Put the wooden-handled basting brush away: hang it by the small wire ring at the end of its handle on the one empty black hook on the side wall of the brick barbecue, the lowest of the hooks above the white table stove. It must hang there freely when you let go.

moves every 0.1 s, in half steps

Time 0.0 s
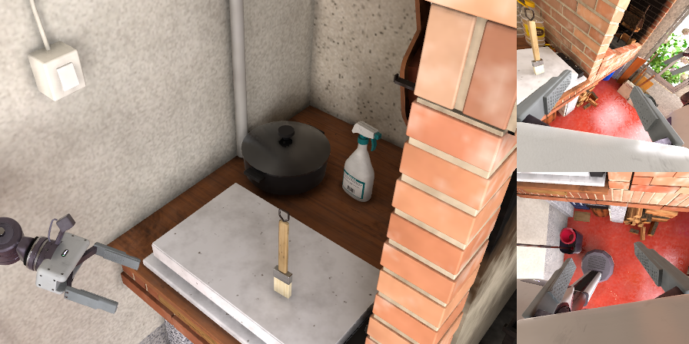C541 R498712309512590542594503466104e494665215 L439707410593529479483484403104e327728413

R498500496 L498498496500500500460
L512504507501500497460
L534512528502502495460
L554518547503502492464
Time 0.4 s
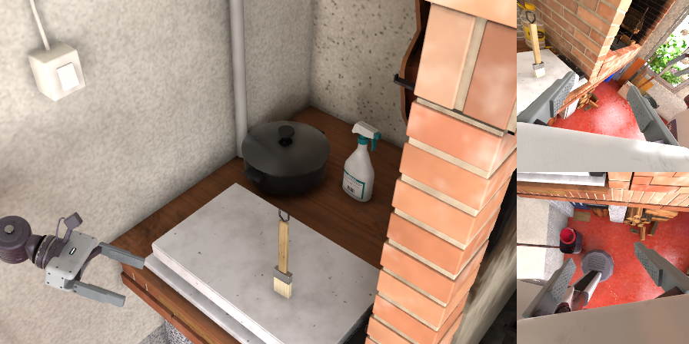C541 R498712308512590542594503465104e494665215 L443708413594527478482486403086e329730415

L566522561502502490500
L572524565503502487500
R501498497 L575524566503504487500
L574524564503504487500
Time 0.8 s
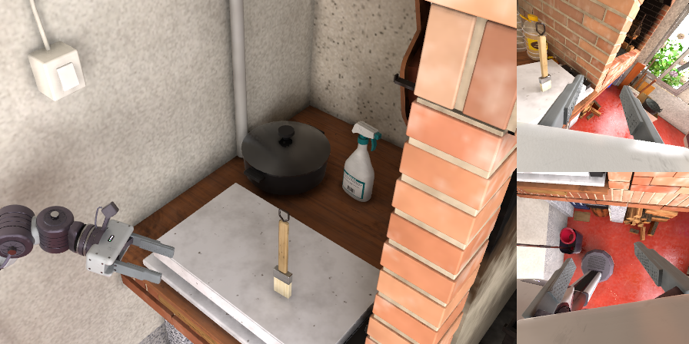C541 R498712309512590542594503465104e494665215 L458713427595520476478488403063e343737422

L575524566503502487500
L576524567502500486500
L576524567502502486500
L575526570503502487500
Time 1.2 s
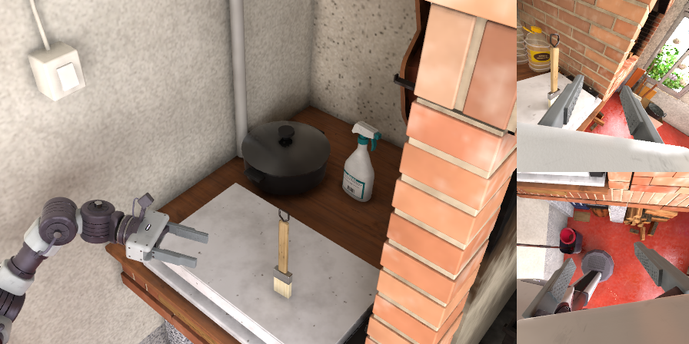C541 R498712309512590542594503465104e494665215 L473719441596511473474492404063e359742427

L574524568505502487500
L574524568505500487500
L576524567503500487500
L572522565503502487500
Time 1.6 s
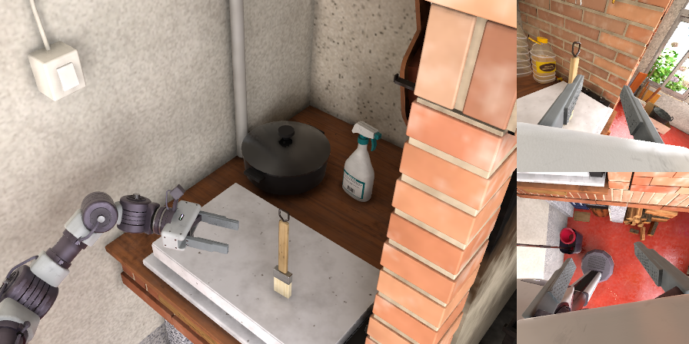C541 R498712309512590542594503465104e494665215 L486724453596505472472496404063e376740430

L571524563501502488500
L561520557501500488500
L553516548502500490500
L531508531
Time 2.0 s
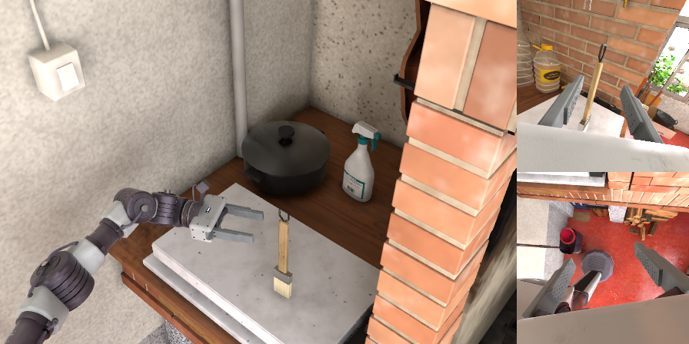C541 R498712309512590542594503465104e494665215 L500729465595497470470499405063e397729429

L512500514
hold
L495496498
hold
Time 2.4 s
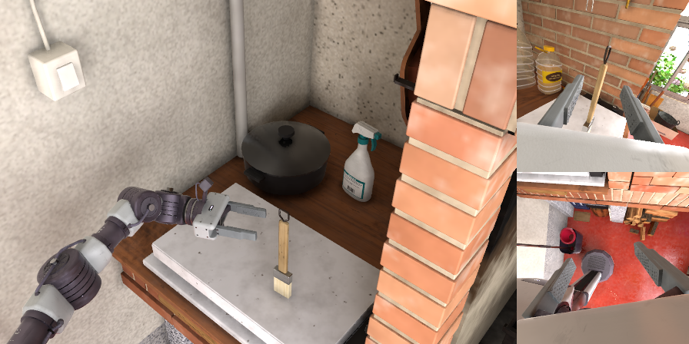C541 R498712308512590542594503465104e494665215 L501729467595497470470500405063e402726428

hold
hold
L499498494
L498498492502500499500
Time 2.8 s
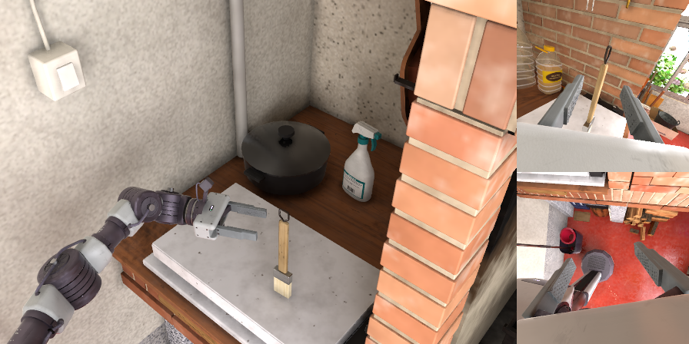C541 R498712309512590542594504465104e494665215 L502729467595497470470500405063e401726428

hold
hold
L496496496
hold
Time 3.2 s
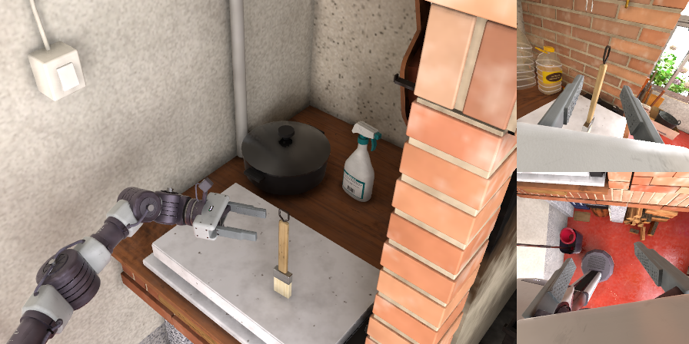C541 R498712309512590542594503465104e494665215 L501729467595497470470500405063e401727429

L504498494
L524500486
L547500477500500500484
L560500473e560492482
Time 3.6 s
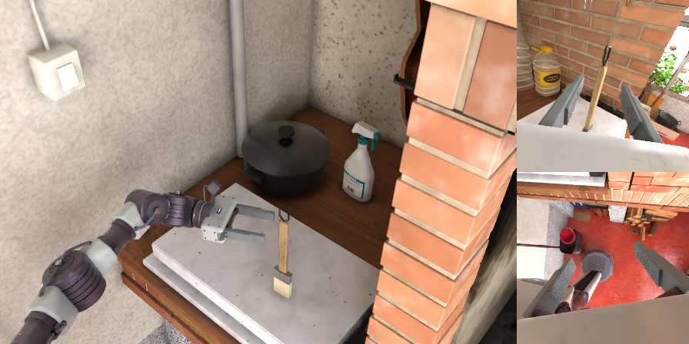C541 R498712309512590542594503465104e494665215 L508729465595497470470500405059e404727428

L563500474500500500460e565488479
L555498475500502500460
L539498479500502500460
L516498488500500500462
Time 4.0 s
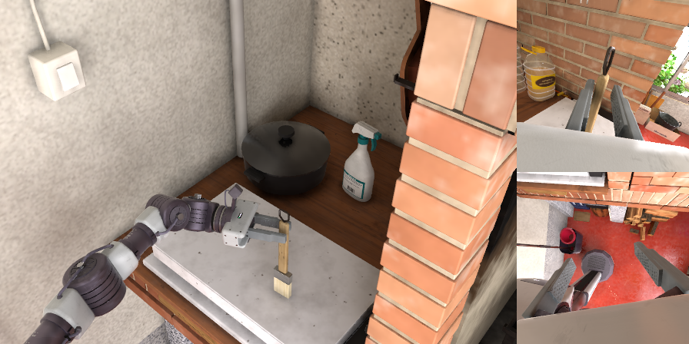C541 R499712308512590542594504465104e494665215 L518729461595497469469500405024e415724424

L502498495
hold
hold
hold
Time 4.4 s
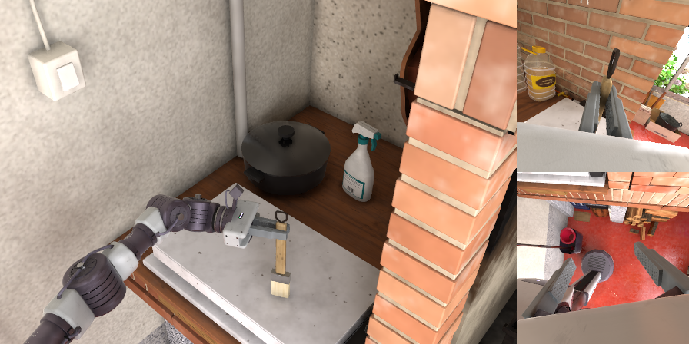C541 R498712309512590542594503465104e494665215 L518729461595497469469500405011e416725424

hold
hold
hold
L494498496
hold
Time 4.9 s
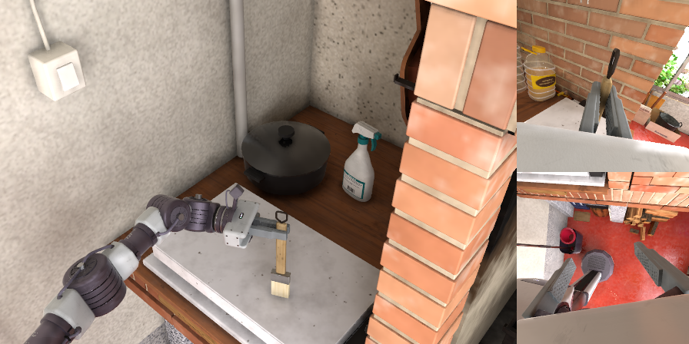C541 R498712308512590542594503465104e494665215 L518729461595497469469500405011e416725424

L494498496
hold
hold
hold
R496494497 L496494496
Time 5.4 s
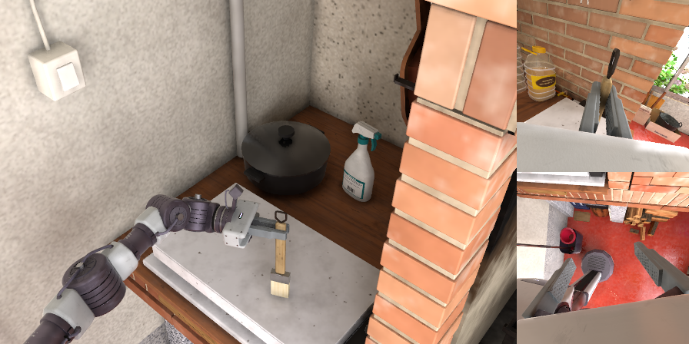C541 R498712308512590542594503465104e494665215 L518729461595497469469500405011e415725424

R496482497e502482504 L496482496e502486499
R497466499e502464504 L496464496e502468499
R497452499e501450506 L495448494e504452498
R496444497e496448506 L495440494e505448497
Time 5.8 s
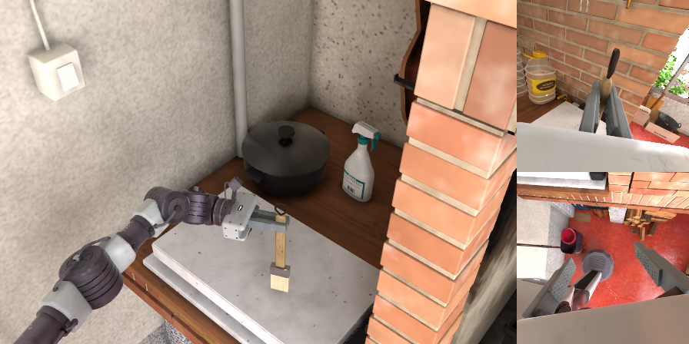C541 R498705309512590542594504465104e493660215 L518722461595497469469500405011e415719424

R496446497e498450505 L496444496e505452497
R496454497e502454504 L496454496e505456497
R497458499e504454504 L496456496e505458497
R499458498e503454505 L497456495e505458497
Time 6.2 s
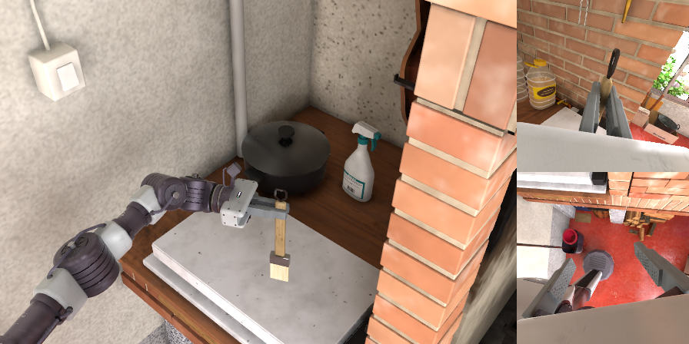C541 R498695308512590542594504465104e493650215 L518712461595497469469500405011e415710424

R499456498e502454504 L497456495e505458497
R497456499e504454503 L497458495e505458497
R496466497e508456503 L496464496e505462497
R496480497e510470502 L496478496e505474497
